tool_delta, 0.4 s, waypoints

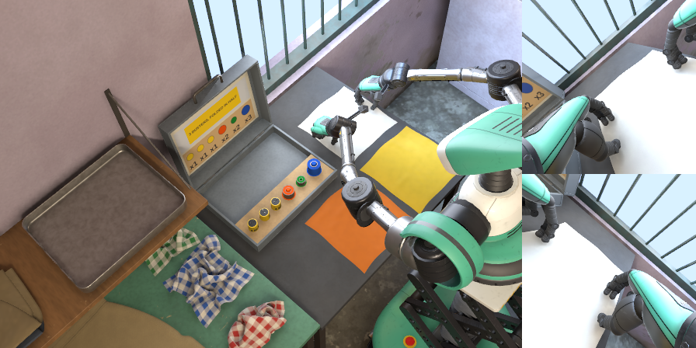R 213 1733 1421, -3 100 -4, -79 0 62, 34, tips 15 22 124, 24 72 125, 6 71 125, -10 40 66, -22 39 60. L 67 1735 1283, 4 100 4, 61 1 -79, 34, tips 15 -22 124, 24 -71 126, 6 -71 125, -10 -40 66, -22 -39 60. Base. Camera 1751, -8 83 55, 100 10 0

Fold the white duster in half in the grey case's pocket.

R500500505t500500499i500500500m500500500l500500500 L499501502500500500501t500500500i500501500m500499501r500500500l500500500 B500500500
